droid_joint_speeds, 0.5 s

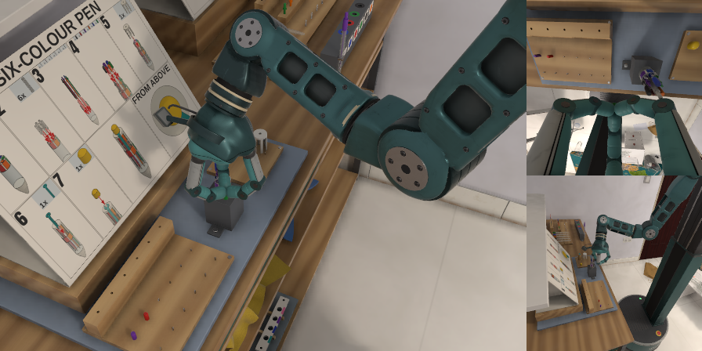R joints 19 12 88 44 -97 104, 445 -35 146, -6 8 -100, -41 -91 -5, 1, tips 0 -9 136, 8 5 137, -7 4 137. Torso joints 834. Base. Camera 146 419 760, 32 -61 -73, -89 -46 0

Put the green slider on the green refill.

[0.21, 0.15, -0.08, 0.05, -0.24, -0.07, 1.00, 0.000, 0.000, 0.000, 0.000, 0.000, 0.000, 0.000, 0.000, 0.000, 0.000, 0.000, 0.000, 0.000]
